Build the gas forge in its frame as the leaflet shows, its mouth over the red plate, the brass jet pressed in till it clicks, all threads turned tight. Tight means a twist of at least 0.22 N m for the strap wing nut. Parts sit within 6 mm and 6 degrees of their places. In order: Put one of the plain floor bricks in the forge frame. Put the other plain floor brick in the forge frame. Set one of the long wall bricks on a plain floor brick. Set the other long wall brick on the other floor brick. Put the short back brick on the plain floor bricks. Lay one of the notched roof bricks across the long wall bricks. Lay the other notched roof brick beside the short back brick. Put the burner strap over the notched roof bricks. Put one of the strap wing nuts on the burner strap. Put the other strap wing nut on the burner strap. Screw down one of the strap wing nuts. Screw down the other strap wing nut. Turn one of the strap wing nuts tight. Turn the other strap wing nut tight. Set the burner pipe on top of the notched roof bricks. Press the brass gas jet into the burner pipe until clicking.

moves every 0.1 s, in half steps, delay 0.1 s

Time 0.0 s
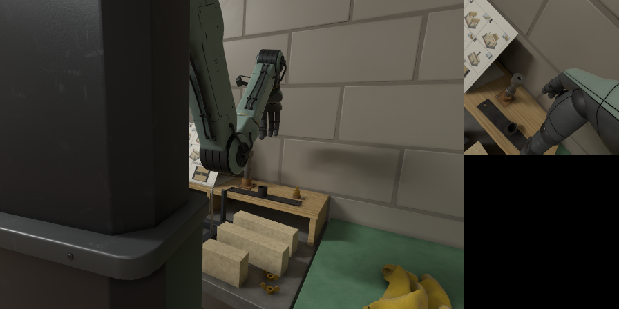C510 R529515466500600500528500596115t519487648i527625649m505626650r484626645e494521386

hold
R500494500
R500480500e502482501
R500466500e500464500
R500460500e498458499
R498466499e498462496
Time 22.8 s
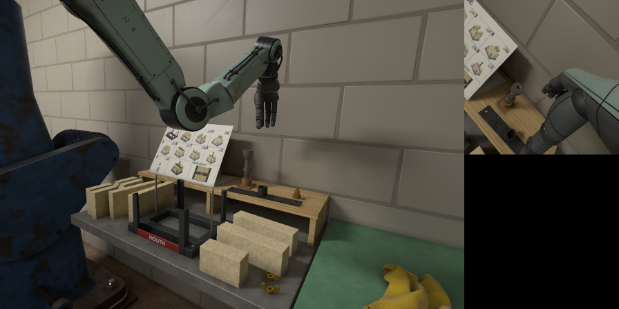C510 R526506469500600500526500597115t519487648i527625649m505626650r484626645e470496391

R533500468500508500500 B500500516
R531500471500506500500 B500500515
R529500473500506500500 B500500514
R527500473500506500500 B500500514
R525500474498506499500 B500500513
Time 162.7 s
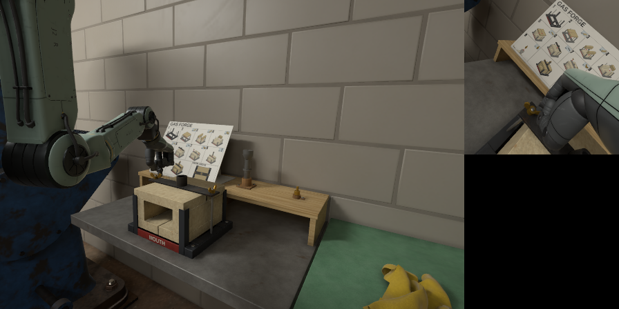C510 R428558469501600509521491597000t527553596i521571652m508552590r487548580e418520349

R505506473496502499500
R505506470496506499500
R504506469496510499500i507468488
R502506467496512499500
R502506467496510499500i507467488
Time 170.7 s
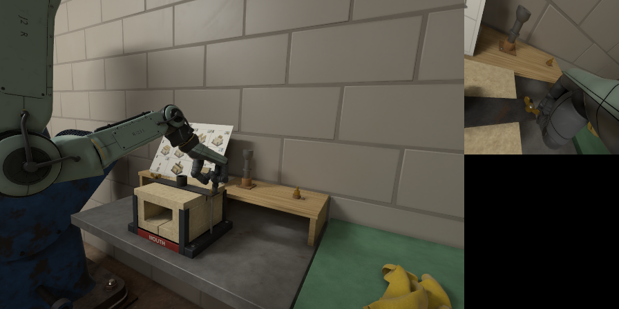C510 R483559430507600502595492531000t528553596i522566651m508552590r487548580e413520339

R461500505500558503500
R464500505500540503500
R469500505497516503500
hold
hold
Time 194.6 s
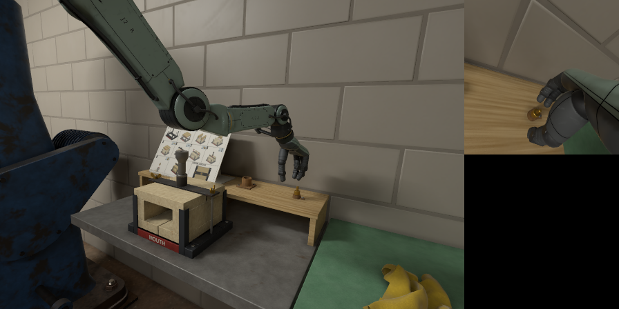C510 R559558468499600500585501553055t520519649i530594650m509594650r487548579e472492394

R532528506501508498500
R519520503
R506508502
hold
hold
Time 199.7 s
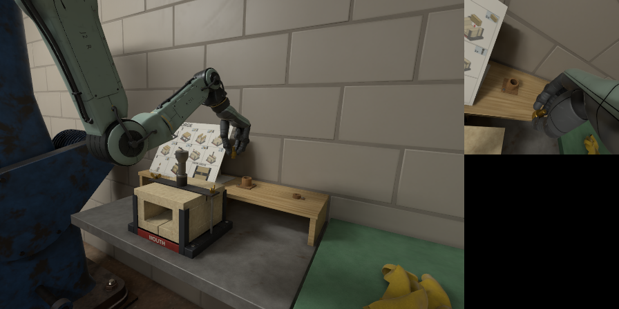C510 R495528460501600501581499558013t520539649i531571650m508572650r487551568e433516375

R404460488499496502500
R400468487499496502500
R399476488497494503500
R401492488
R409506489499496502500
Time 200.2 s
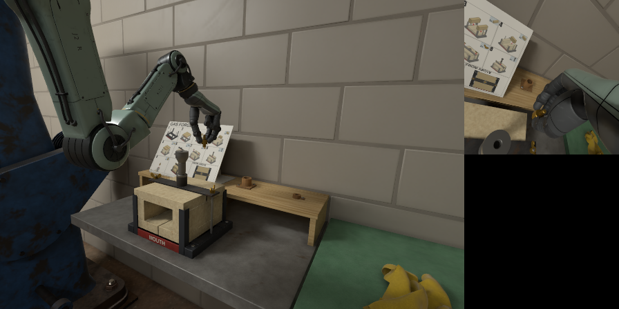C510 R468520456501600501579499561013t520539649i531571650m508572650r487551568e425518370

R430512492499496502500
R454510495
R476506497
hold
hold
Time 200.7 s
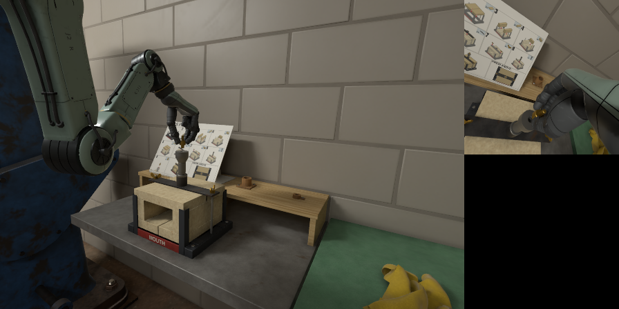C510 R454522454501600500578499563013t520539649i531571650m508572650r487551568e421519366

R500504500502498501500
R500508500
R501508498502500501500
R501508498503502500500
R500508500503502500500
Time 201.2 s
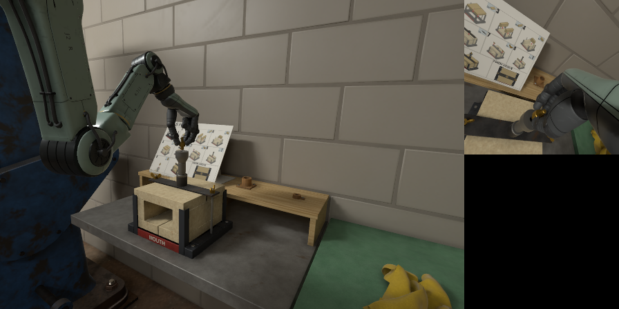C510 R454523454500600501577500563013t520539649i531571650m508572650r487551568e421519364

R500508500
R500510500
R498512499
R498512499
R500510500
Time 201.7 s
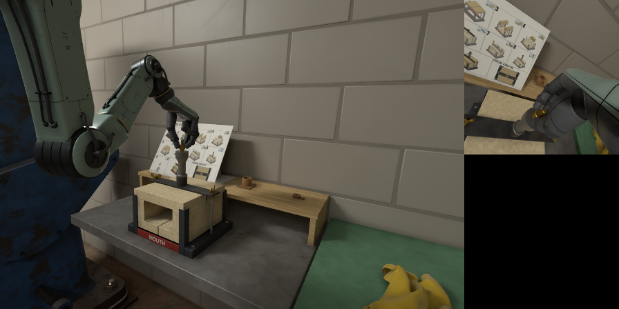C510 R454526454500600502578499563013t520539649i531571650m508572650r487551568e421520361

R500506500
R500502500
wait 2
R500504500t501520494i498490497m499490496
Rt502528490i497486495m499486494
R500508500
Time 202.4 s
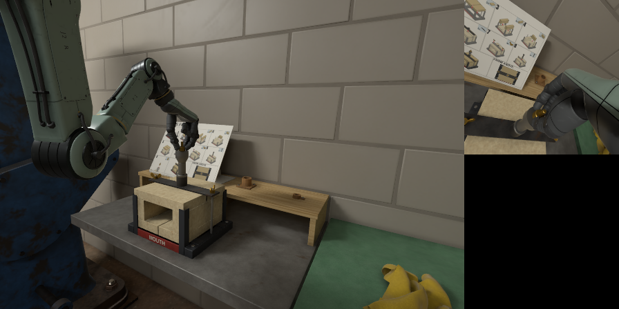C510 R454527454500600502578499563012t519540648i531571650m508571650r487551568e420520361

R500512500t503528489i497486494
R500516500
R500522500
R502526501
R502528501
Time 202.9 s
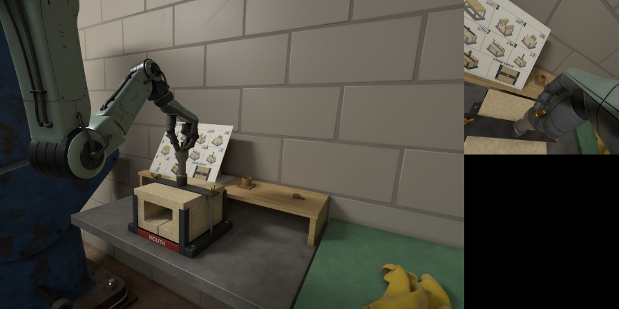C510 R454528454500600503578498563012t519540648i530570649m508571649r487551568e420520360

hold
R500524500
R502516501
R502508501
R501502498
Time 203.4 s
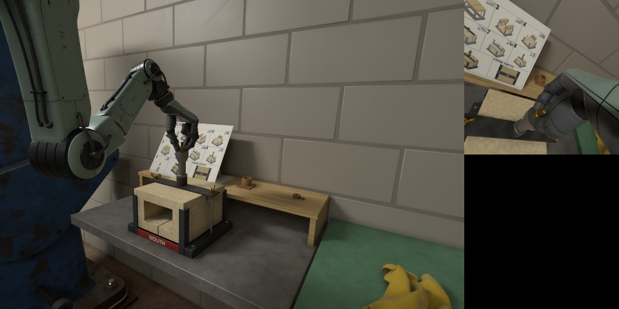C510 R454528454500600503578498563012t519540648i530570649m508571649r487551568e420520360

R501496498
R500490500
R500488500
hold
R500494500
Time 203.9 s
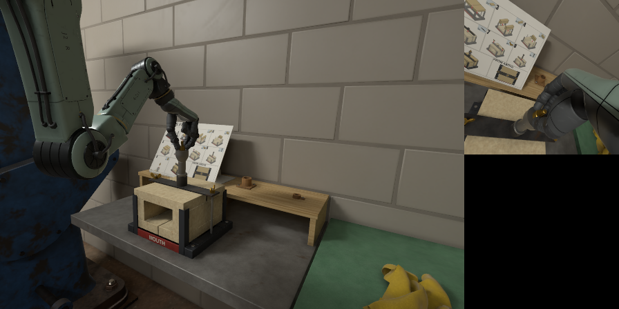C510 R454527454500600502578499563012t519540648i530570649m508571650r487551568e421520362

hold
hold
R500502500
R500504500
R500502497
hold
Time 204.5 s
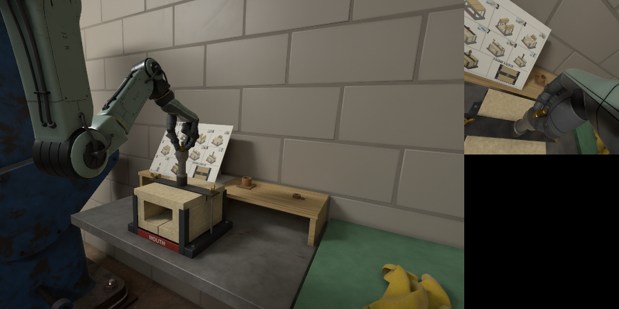C510 R454527454500600502578499563012t519540648i530570649m508571650r487551568e421520361

R500498500
Rt504529489i498487495m499486493
hold
Rt502522493i499490497m499489495
Rt501508498i499496499m500496499
R498496499t500499500i499500500m501500500
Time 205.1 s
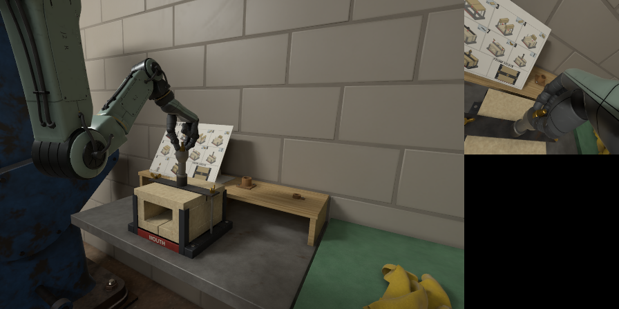C510 R454527454500600502578499563013t519539648i531571650m508571650r487551568e421520361

R498494499i499501500m500501500
Rt500500499
R501496498t500500499i500501499m500501499
R501494498t500498499i500503499m500503499
R500484500t500494500i500508500m500508500r500499503
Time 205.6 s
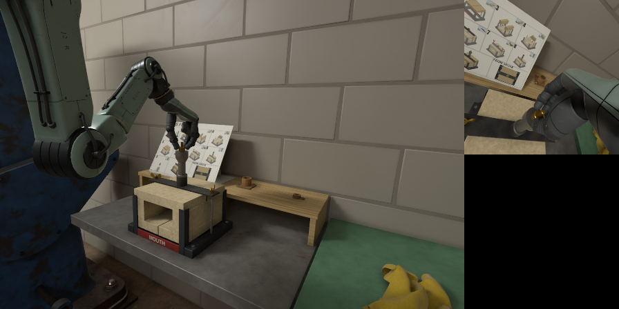C510 R454526454500600502578499563018t519537648i530573649m508574649r487551568e421520362

R501474498t500491500i500511500m500510500r500498507
R510460495t500490501i501512501m500511501r500497508
R521452489t500489500i501511500m500511500r500498508
R546464471t500489500i500511500m500511500
R572480457t500491500i500509500m500509500r500500503
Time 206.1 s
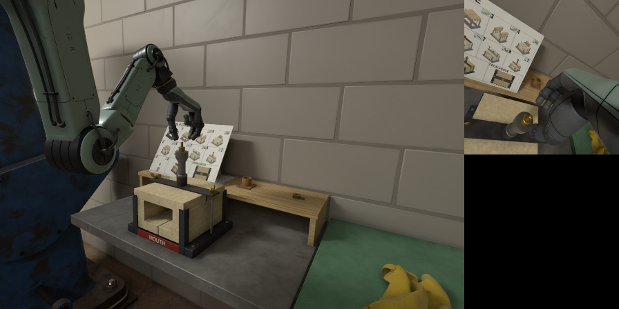C510 R460516451500600502578499563049t519522648i531590650m508590650r487548578e423519367

R584488449i500505500
R589492447r500500501
R583492451
R572494457
R553496470
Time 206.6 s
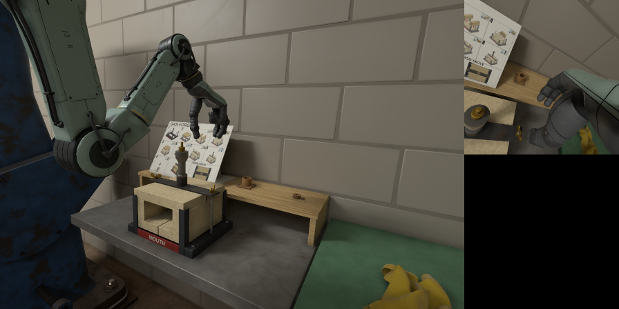C510 R480514439499600503578499563060t519517648i531595650m508596650r487548579e427519364

R533498481
R515498489
hold
R500500500
hold
